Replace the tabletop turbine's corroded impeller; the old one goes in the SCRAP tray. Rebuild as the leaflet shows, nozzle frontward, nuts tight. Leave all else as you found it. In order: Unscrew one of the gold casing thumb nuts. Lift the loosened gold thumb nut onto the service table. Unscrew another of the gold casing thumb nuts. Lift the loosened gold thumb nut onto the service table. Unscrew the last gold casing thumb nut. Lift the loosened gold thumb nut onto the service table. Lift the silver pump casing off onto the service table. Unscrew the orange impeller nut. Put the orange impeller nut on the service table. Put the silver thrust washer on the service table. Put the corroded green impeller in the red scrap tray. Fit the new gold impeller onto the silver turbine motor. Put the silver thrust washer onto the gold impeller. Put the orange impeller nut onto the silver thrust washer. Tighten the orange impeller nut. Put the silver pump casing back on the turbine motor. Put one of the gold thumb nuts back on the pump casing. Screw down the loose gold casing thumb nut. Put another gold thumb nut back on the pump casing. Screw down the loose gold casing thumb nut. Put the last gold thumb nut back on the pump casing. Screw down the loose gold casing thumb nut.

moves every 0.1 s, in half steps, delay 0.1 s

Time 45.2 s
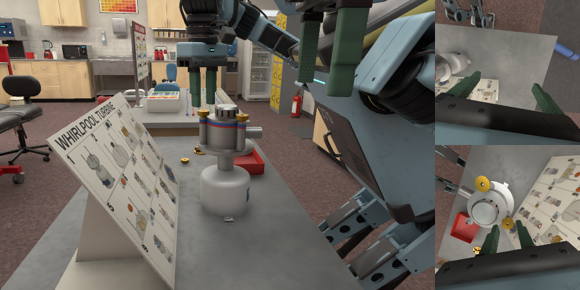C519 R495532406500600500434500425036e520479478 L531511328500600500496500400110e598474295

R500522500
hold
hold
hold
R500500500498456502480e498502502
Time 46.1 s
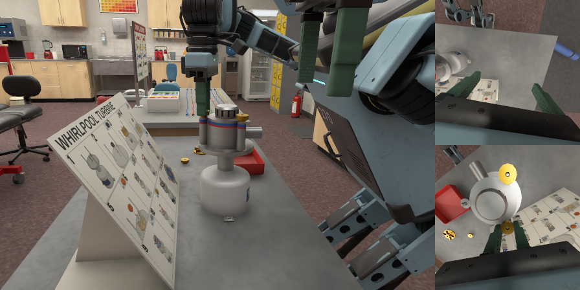C519 R495535406500600500489500401025e518484479 L531511328500600500496500400110e598474295

R500500500500394502500
R500500500500394500500e494516498
R500500500500396500500
R500500500500396500500e496512500
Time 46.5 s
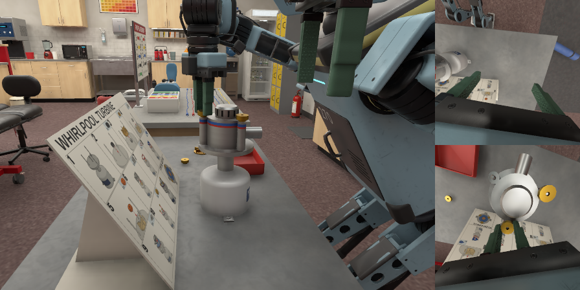C519 R495535406500600500564500423025e516487479 L531511328500600500496500400110e598474295

R500500500500394500500
R500500500498394500500
R500500500498394500500e496514502
R500500500498396502500
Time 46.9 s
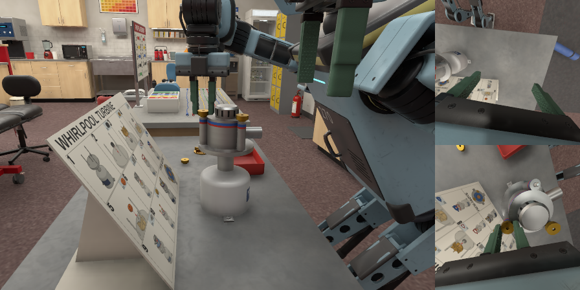C519 R495535405500600500600500492025e515491479 L531511328500600500496500400110e598474295

R500500500500396502500
R500500500500394500500e498510498
R500500500500396500500
R500500500498394502500e498508504
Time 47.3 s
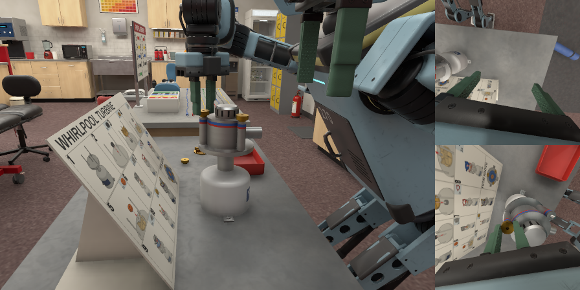C519 R495535405500600500575500566025e515494478 L531511328500600500496500400110e598474295

R500500500498396502500
R500500500498396502500
R500500500498394500500e498508500
R500500500498394500500
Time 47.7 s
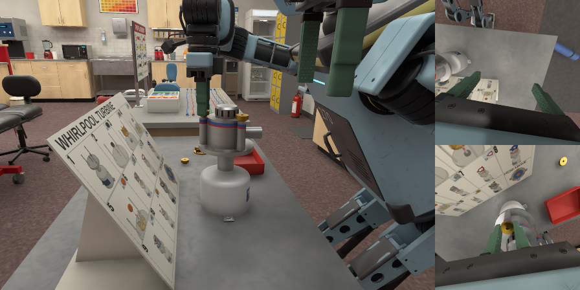C519 R495535405500600500506500600025e514496478 L531511328500600500496500400110e598474295

R500500500498396502500
R500500500498396502500e498508502
R500500500498402500500
R500500500498438500500
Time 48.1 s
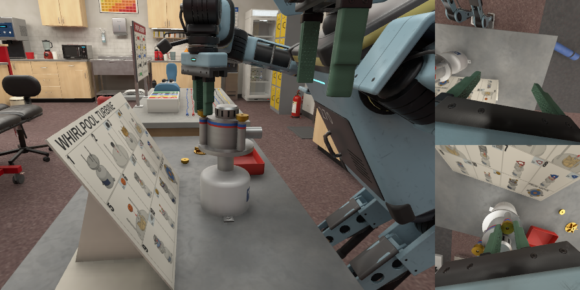C519 R495535405500600500433500574025e514498478 L531511328500600500496500400110e598474295

hold
hold
R500500500500500500500
R500498500500508500510
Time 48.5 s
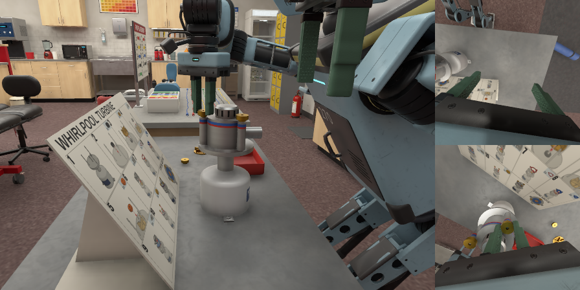C519 R495535405500600500421500561025e514498478 L531511328500600500496500400110e598474295

R500490500500544500500e502490500
R500480500500584498500e506478502
R500476500500602498500e506474498
R500476500500604500500e506478500
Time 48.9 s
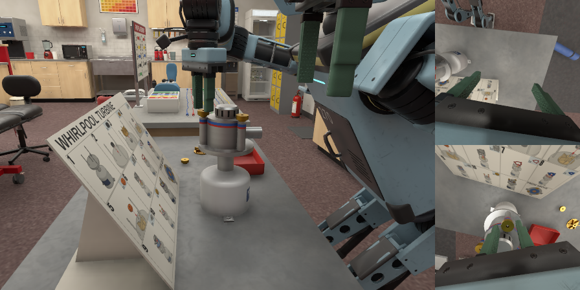C519 R495533405500600500454500589035e514496478 L531511328500600500496500400110e598474295

R502482500502604500500e506482500
R500496502502604498500e504490502
R500500500500604498500
R500500500500606500500
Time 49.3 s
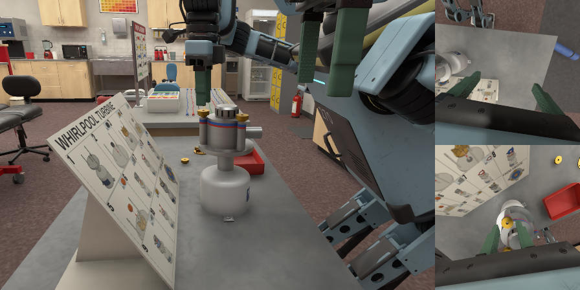C519 R495530406500600500530500595035e515492478 L531511328500600500496500400110e598474295

R500500500500604500500e502486498
R500500500500606500500
R500500500500606498500e504484500
R500500500500604498500
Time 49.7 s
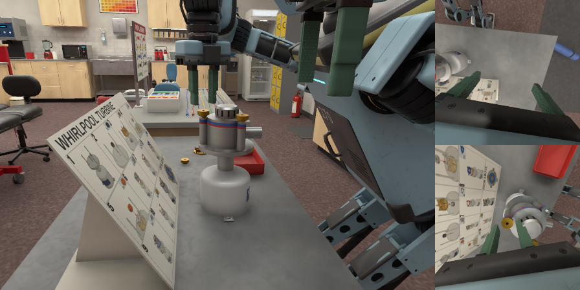C519 R495530406500600500590501545035e516490478 L531511328500600500496500400110e598474295

R500500500502604498500
R500500500502604498500e506486498
R500500500500604500500
R500500500500606500500
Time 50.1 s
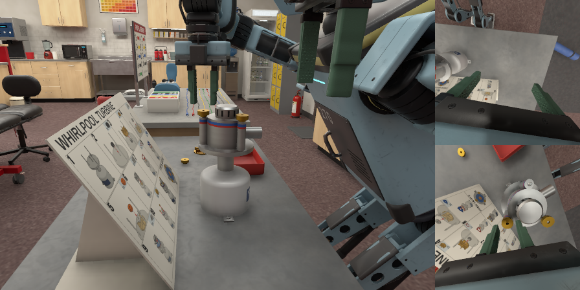C519 R495530406500600500594500467035e517487478 L531511328500600500496500400110e598474295

R500500500500604500500e506482498
R500500498500604500500
R500500500500604498500e508480501
R500500500500604498500
